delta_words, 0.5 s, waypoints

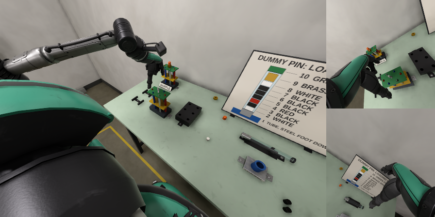R 398 24 275, 0 100 0, 62 0 78, 96, tips 15 -12 123, 21 106 124, 4 106 125, -13 107 122, -28 104 102. L -45 269 434, -1 100 2, -49 2 -87, 69, tips 15 10 124, 17 -104 125, 6 -44 84, -10 -40 66, -21 -39 60. Base. Head 39 43. Camera 1338, -4 73 68, 100 5 0

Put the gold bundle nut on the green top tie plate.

R down 1 tipaway 0 L up 12 close 5t500494501i498506501m500501491r500500500l500500500 B500500500 E496497
